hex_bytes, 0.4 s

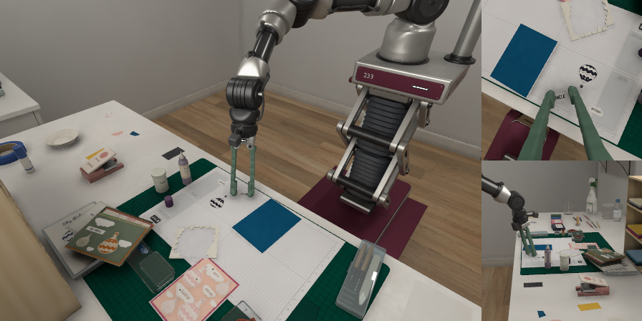R -5 534 588, -4 96 -29, -99 -1 11, 28. Camera 557, -1 59 80, 100 2 0

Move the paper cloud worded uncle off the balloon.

82B77C80E8E979948DB2A
